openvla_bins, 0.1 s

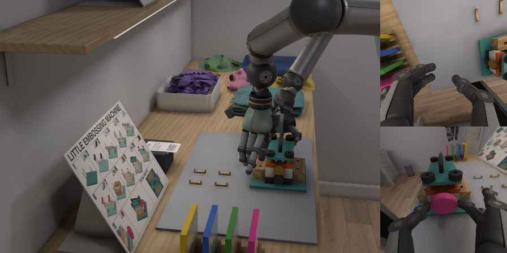R 300 58 1789, -17 65 -74, -98 -6 17, 49, tips 0 -34 144, 23 82 144, 0 32 146, -23 78 145. L 179 85 1433, 0 94 35, 53 -30 80, 33, tips 0 26 145, 23 -24 146, 0 -25 146, -23 -103 129. Base. Camera 765, -1 -94 -35

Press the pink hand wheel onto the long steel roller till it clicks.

128 129 127 128 128 128 69 128 128 128 128 128 128 128 128 128 128 128 128 128 128 128 128 128 128 67 128 128 128 128 128 128 128 128 128 128 128 128 128 128 128
